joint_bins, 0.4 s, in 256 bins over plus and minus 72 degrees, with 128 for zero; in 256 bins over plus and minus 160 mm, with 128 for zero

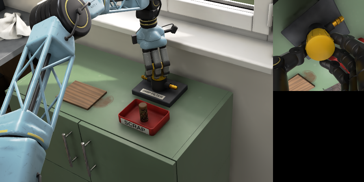R joints -30 68 -29 50 25 71 135, 906 264 907, -5 -7 -100, -61 -79 9, 38, tips 0 -30 175, 30 31 178, 0 32 178, -30 14 174. Torso joints 530. Camera -159 -536 1815, 61 51 -60, 58 -81 -9

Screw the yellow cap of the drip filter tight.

128 129 127 126 129 130 136 35 128 128 128 128 127 127 128 128 128 128 128 128 128
